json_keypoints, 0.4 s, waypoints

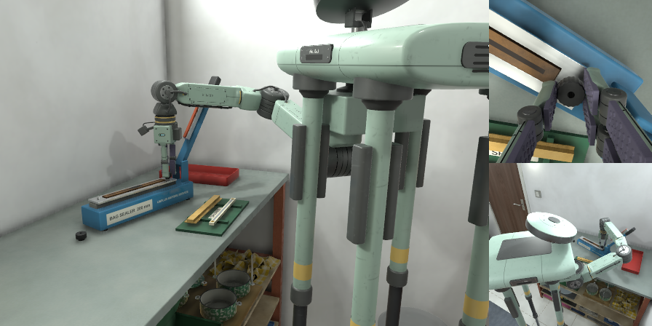R 556 399 105, 0 0 -100, 92 -39 0, 24. Base. Camera -693 553 436, 92 -30 -24, -31 -95 1
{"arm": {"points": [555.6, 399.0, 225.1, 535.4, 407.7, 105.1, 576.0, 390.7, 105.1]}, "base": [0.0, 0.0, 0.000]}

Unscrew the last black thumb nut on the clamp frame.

{"arm": {"points": [556.6, 397.7, 225.2, 541.9, 388.9, 105.2, 570.8, 407.1, 105.2]}, "base": [-0.1, -0.1, 0.000]}
